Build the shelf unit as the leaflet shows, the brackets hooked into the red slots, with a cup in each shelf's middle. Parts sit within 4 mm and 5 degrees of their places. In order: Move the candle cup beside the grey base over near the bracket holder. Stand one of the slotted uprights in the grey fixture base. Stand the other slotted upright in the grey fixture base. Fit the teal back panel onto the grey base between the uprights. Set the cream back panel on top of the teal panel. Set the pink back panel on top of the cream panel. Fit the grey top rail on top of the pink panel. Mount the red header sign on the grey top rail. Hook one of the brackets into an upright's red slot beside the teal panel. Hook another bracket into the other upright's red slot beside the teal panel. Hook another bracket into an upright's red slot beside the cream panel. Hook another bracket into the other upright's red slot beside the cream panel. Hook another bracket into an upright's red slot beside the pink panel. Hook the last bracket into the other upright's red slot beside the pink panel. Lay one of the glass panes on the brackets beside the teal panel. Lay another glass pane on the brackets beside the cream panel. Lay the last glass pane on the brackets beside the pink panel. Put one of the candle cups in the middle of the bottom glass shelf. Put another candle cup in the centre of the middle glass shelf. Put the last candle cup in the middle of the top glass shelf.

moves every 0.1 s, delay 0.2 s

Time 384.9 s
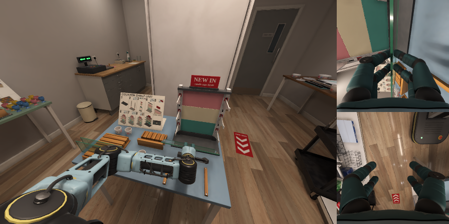C532 R629605205500600500412500548068t519458631i519542631m481542631r481458631e583564145 L531627360521544587487590458000t519507630i519493631m481493631r481507631e444597321 E528532

L513504500525501493500
L510503500524501493500
L507502500521501494500t500481490m500532477
L504501500517501495500
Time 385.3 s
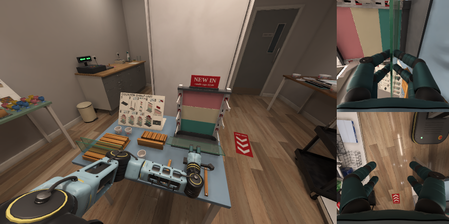C532 R629605205500600500412500548068t519458631i519542631m481542631r481458631e583564145 L539628361524517596495599484000t519507630i519493631m481493631r481507631e452601318 E528532

hold
hold
hold
L499499499501500500500
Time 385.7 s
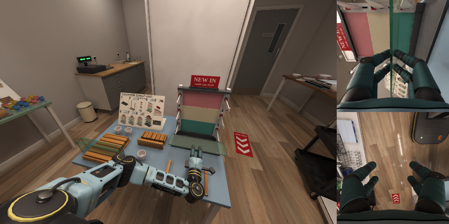C532 R629605205500600500412500548068t519458631i519542631m481542631r481458631e583564145 L541629361525496597501600504000t519507630i519493631m481492631r481507630e456604316 E528532

hold
hold
L500498507501500499500
L502497516502500499500
